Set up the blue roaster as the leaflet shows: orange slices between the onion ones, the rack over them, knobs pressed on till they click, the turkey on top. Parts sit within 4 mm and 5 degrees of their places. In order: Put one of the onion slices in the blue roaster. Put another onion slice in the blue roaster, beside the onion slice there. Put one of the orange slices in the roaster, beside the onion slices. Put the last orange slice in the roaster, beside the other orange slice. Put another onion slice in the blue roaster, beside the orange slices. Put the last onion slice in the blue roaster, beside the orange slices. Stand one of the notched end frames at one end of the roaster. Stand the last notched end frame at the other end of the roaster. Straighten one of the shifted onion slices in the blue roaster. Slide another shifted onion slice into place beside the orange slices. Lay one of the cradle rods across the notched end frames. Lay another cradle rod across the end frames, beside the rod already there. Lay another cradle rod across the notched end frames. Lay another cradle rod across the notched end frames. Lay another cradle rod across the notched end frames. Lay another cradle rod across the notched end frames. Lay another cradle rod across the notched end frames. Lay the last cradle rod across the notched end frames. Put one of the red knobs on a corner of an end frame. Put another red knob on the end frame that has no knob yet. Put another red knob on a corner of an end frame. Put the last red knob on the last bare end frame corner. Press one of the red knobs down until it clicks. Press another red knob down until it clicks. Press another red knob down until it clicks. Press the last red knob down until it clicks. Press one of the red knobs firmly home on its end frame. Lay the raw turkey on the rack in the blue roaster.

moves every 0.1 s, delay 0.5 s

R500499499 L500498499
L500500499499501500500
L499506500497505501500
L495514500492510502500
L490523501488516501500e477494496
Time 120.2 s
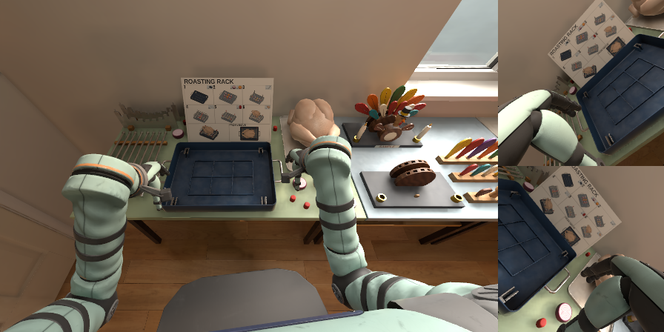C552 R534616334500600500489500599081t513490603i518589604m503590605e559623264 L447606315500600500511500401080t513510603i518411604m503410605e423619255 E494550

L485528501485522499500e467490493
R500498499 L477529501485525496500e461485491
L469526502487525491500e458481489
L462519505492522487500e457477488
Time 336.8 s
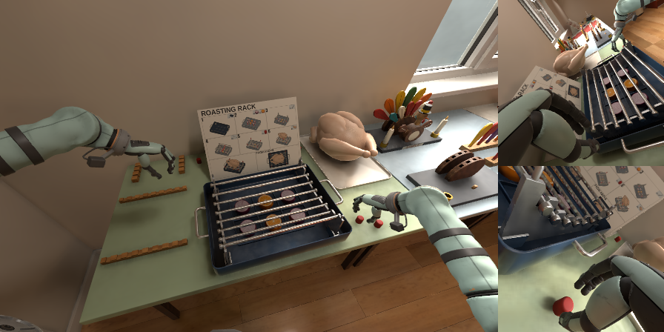C543 R593646343500600500451500587035t513515604i517563605m503564605e603603251 L440594346517598490418508444018t513476605i518446605m504446606e376546277 E516537

hold
hold
Rt501511500i500489500m500488500
hold
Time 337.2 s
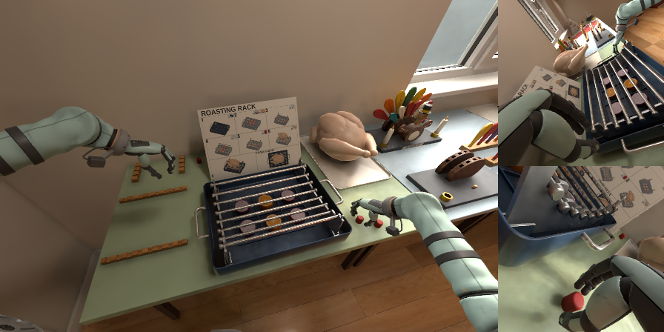C543 R593652343500600500451500587035t513515604i517563605m503564605e601604251 L440594346517598490418508444018t513476605i518446605m504446606e376546277 E516537

hold
hold
Rt500504500m501497500
Rt500506500i501497500m501496500
Rt500508499i501496499m501495499
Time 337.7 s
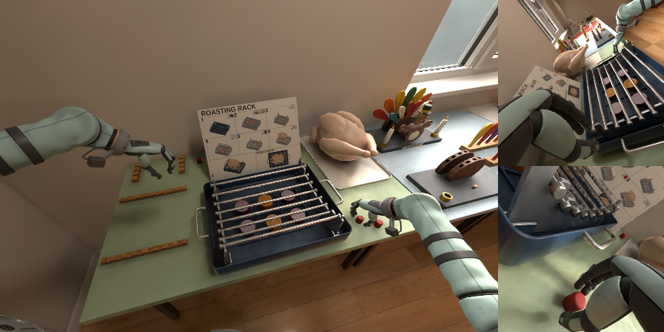C543 R593652343500600500451500587031t513518604i517561605m503561605e601604252 L440594346517598490418508444018t513476605i518446605m504446606e376546277 E516537

Rt500509498i501495499m500495498
Rt500510497m500495497
Rt500511495i499495498m499495496
hold
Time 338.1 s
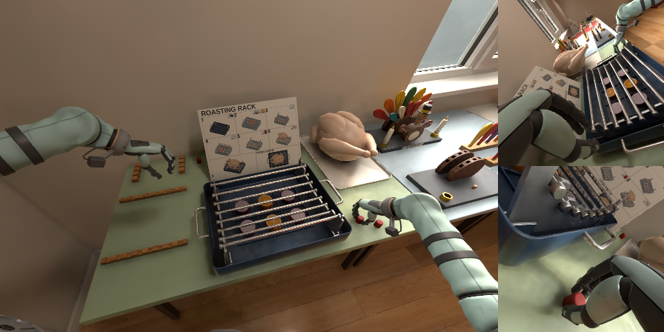C543 R593652343500600500451500587017t514524605i517553605m503553606e601604251 L440594346517598490418508444018t513476605i518446605m504446606e376546277 E516537

hold
R501488499
R501475499
R499462498
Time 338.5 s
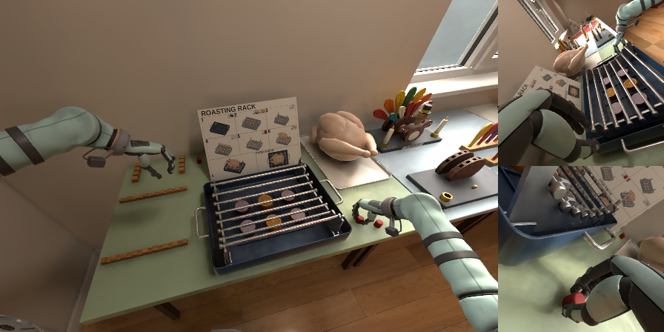C543 R593652343500600500451500587015t514525605i519552606m504553606e601604252 L440594346517598490418508444018t513476605i518446605m504446606e376546277 E516537

R498452498500499500500
R493449497500497500500
R486451494500496501500
R476456491500494501500
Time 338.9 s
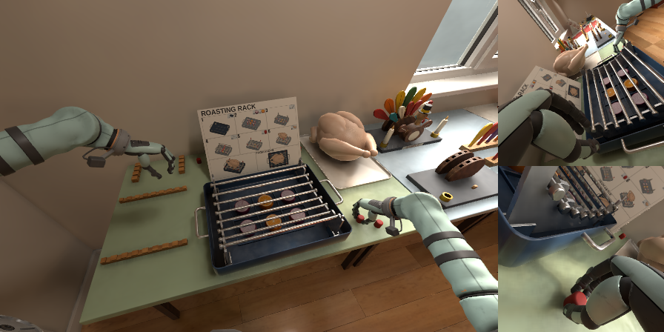C543 R593650343500600500452500587014t514526604i518552605m503552604e601604251 L440594346517598490418508444018t513476605i518446605m504446606e376546277 E516537

R467463489500492500500
R460472487499490500500
R455482484499489501500e494500508
R452490483500488501500e490505507
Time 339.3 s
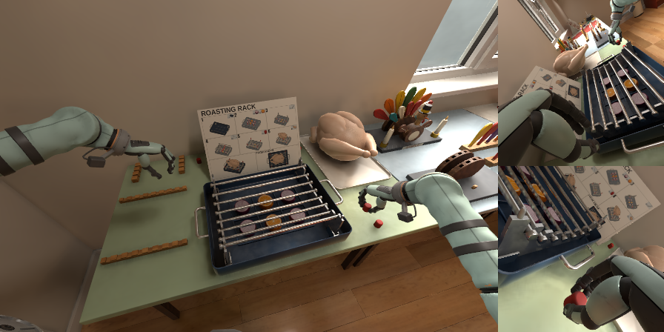C543 R592634343501600500451500587014t514526604i518552605m503552604e607599251 L440594346517598490418508444018t513476605i518446605m504446606e376546277 E516537

R451496484500488501500e488506508
R451499484499488501500e486506509
R451501483499488501500e484506510
R451500483500488501500e483506510
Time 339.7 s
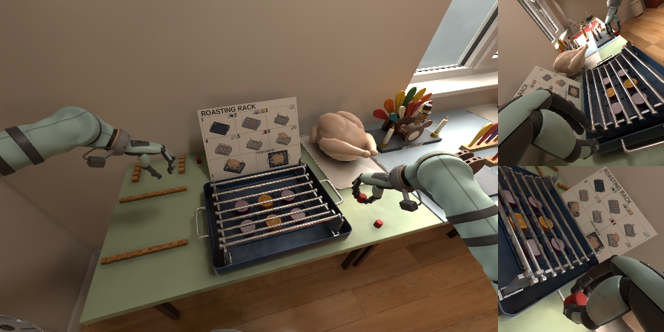C543 R580617339501600501442500582014t514526604i518552605m503552604e609594253 L440594346517598490418508444018t513476605i518446605m504446606e376546277 E516537

R451500483500487500500e481506511
R451501483500488500500
R452500483500488501500
R452500483500488501500
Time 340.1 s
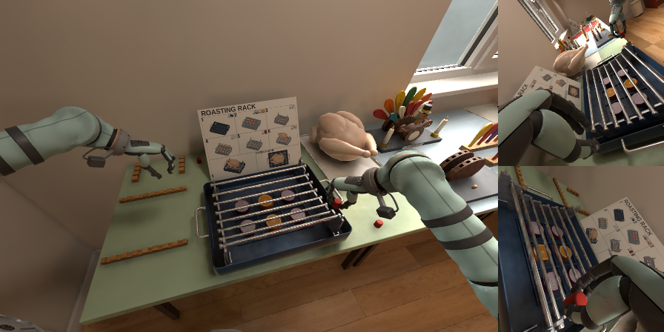C543 R559614332501600501429500570014t514526604i518552605m503552604e604597256 L440594346517598490418508444018t513476605i518446605m504446606e376546277 E516537

R452500483500488501500
R452500483500488501500e471504513
R453500484500488500500e468504513
R452500484500488500500e469499514
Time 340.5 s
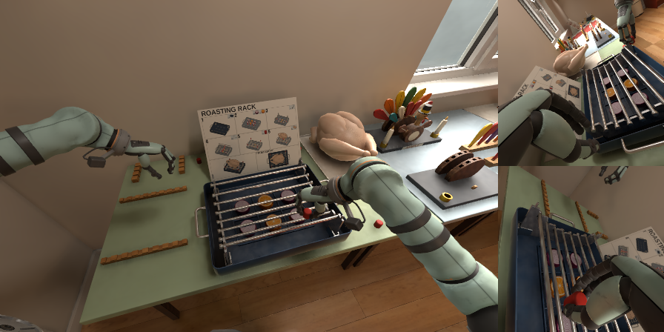C543 R535615325501600500416501554014t514526604i518552605m503552604e596599261 L440594346517598490418508444018t513476605i518446605m504446606e376546277 E516537

R452500483500488501500e476489517
R453499483500489501500e480481520
R456501484500490501500e476485517
R469505489500492501500e478497507
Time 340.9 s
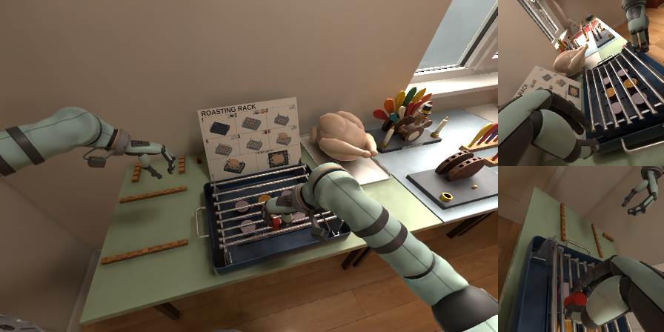C543 R513616318500600500407500538014t514526604i518552605m503552604e586600267 L440594346517598490418508444018t513476605i518446605m504446606e376546277 E516537

R483508493500495501500
R494506496
hold
hold
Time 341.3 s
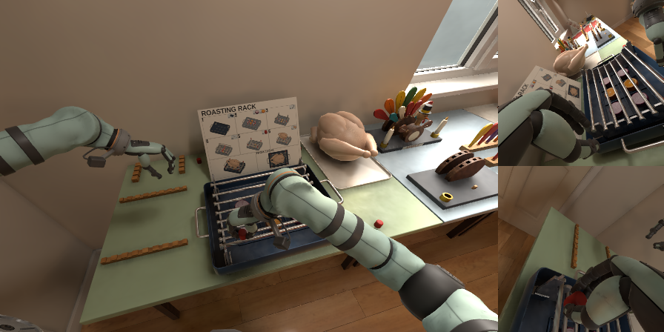C543 R491616311501600500402501520014t514526604i518552605m503552604e574596275 L440594346517598490418508444018t513476605i518446605m504446606e376546277 E516537

hold
hold
hold
hold
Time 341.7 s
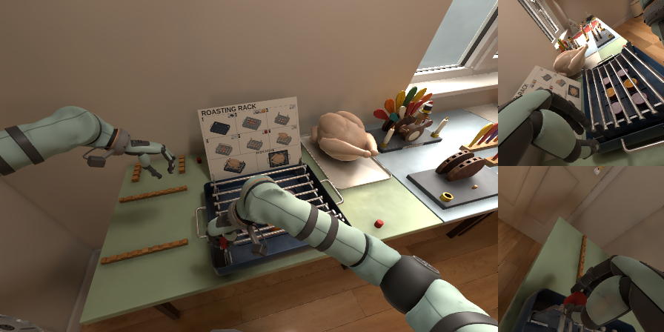C543 R482620308501600500401501512014t514526604i518552605m503552604e568596276 L441594346517598490418508444018t513476605i518446605m504446606e376546277 E516537

R502498499
hold
hold
hold
R500500499498500502500
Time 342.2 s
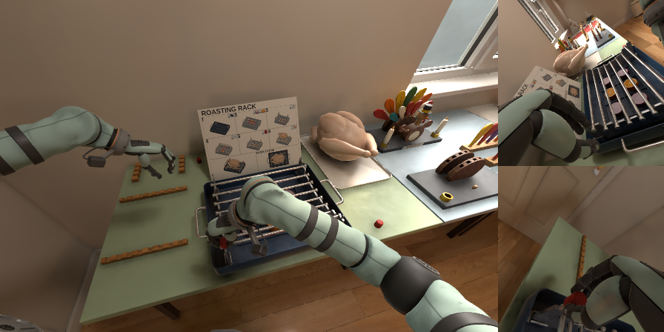C543 R482620308500600500401500512014t514526604i518552605m503552604e568596276 L440594346517598490418508444018t513476605i518446605m504446606e376546277 E516537

R500502500495500503500
R501504499495500503500
R501505499497500503500
R501505499
R501506499
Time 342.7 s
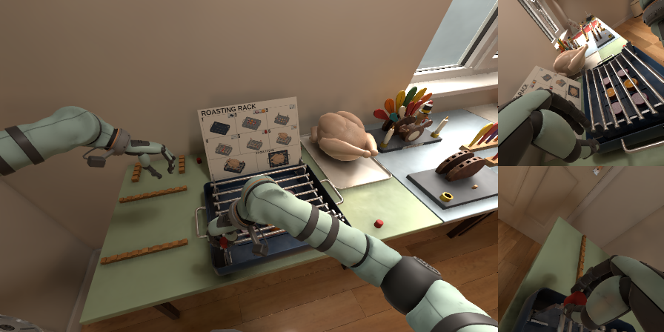C543 R482619308500600500401500512014t514526604i518552605m503552604e568596276 L440594346517598490418508444018t513476605i518446605m504446606e376546277 E516537

R501506499
R500505498
R500503498
R501500499
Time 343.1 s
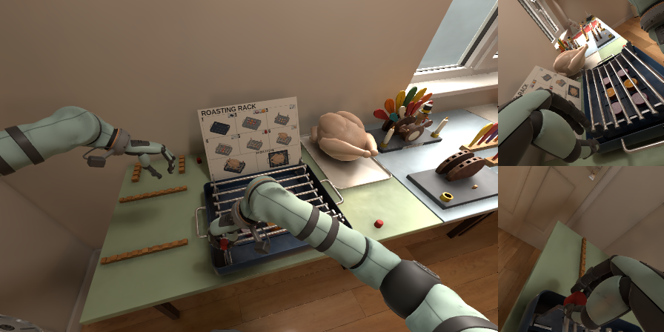C543 R482622308496600494401496512014t514526604i518552605m503552604e568598274 L440594346517598490418508444018t513476605i518446605m504446606e376546277 E516537

hold
hold
Rt499500501i500500501m501500501
Ri500500501m500500501
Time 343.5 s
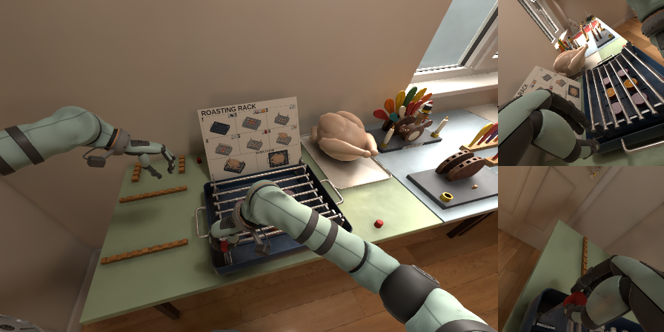C543 R482625308495600494401496512014t514526604i518552605m503552604e568599273 L440594346517598490418508444018t513476605i518446605m504446606e376546277 E516537

R501498499t500500499i500500499m500500499
R501497499t500500499i500501499m500501499
R501495499t500499499i500502499m500502499
R501491499t500498500i500503500m500502500
R506480500500501500500t500494500i500507500m500506500
